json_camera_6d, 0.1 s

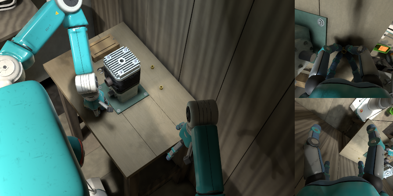R 128 146 1172, -4 50 86, -45 -78 43, 126, tips 0 -73 123, 72 0 123, 0 72 123, -72 0 123. L -195 40 1566, 7 42 90, 9 90 -43, 15, tips 0 15 123, 15 0 123, 0 -14 123, -14 0 123. Base. Camera 1399, 4 -50 -86
{"right": {"position": [0.128, 0.146, 1.172], "rotation": [-0.890, 0.374, -0.260, -0.454, -0.779, 0.433], "gripper": 0.126, "thumb": [0.000, -0.073, 0.123], "index": [0.072, 0.000, 0.123], "middle": [0.000, 0.072, 0.123], "ring": [-0.072, 0.000, 0.123]}, "left": {"position": [-0.195, 0.040, 1.566], "rotation": [0.993, -0.112, -0.028, 0.090, 0.898, -0.430], "gripper": 0.015, "thumb": [0.000, 0.015, 0.123], "index": [0.015, 0.000, 0.123], "middle": [0.000, -0.014, 0.123], "ring": [-0.014, 0.000, 0.123]}, "base": [0.000, 0.000, 0.000]}

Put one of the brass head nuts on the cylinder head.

{"right": {"position": [0.129, 0.146, 1.172], "rotation": [-0.890, 0.374, -0.260, -0.454, -0.779, 0.433], "gripper": 0.126, "thumb": [0.000, -0.073, 0.123], "index": [0.072, 0.000, 0.123], "middle": [0.000, 0.072, 0.123], "ring": [-0.072, 0.000, 0.123]}, "left": {"position": [-0.195, 0.042, 1.568], "rotation": [0.993, -0.114, -0.027, 0.092, 0.898, -0.429], "gripper": 0.008, "thumb": [0.000, 0.010, 0.122], "index": [0.010, 0.000, 0.122], "middle": [0.000, -0.010, 0.122], "ring": [-0.010, 0.000, 0.122]}, "base": [0.000, 0.000, 0.000]}
